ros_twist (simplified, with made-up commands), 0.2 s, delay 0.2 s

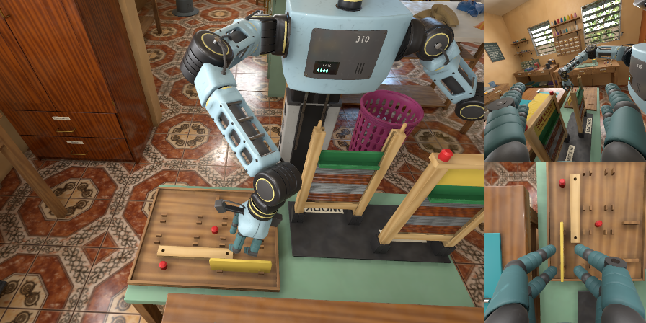R 562 -263 944, 1 -30 -95, -100 0 -1, 25, tips 18 -21 131, 19 21 131, -19 21 131, -19 -21 131. L 315 323 1295, 35 -93 -7, -92 -33 -22, 112, tips 19 66 131, 19 -66 131, -19 -66 131, -19 66 131. Base. Camera 890 -250 1556, -69 -2 -73, -4 100 1

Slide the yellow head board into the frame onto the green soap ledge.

right_twist: {linear: {x: 0.004, y: -0.005, z: -0.030}, angular: {x: 0.00, y: 0.00, z: 0.00}}
right_gripper: {position: 0.026}
right_thumb: {thumb_x: 0.000, thumb_y: 0.000, thumb_z: 0.000}
right_index: {index_x: 0.000, index_y: 0.000, index_z: 0.000}
right_middle: {middle_x: 0.000, middle_y: 0.000, middle_z: 0.000}
right_ring: {ring_x: 0.000, ring_y: 0.000, ring_z: 0.000}
left_twist: {linear: {x: 0.000, y: 0.000, z: 0.000}, angular: {x: 0.00, y: 0.00, z: 0.00}}
left_gripper: {position: 0.112}
left_thumb: {thumb_x: 0.000, thumb_y: 0.000, thumb_z: 0.000}
left_index: {index_x: 0.000, index_y: 0.000, index_z: 0.000}
left_middle: {middle_x: 0.000, middle_y: 0.000, middle_z: 0.000}
left_ring: {ring_x: 0.000, ring_y: 0.000, ring_z: 0.000}
cmd_vel: {linear: {x: 0.000, y: 0.000}, angular: {z: 0.00}}
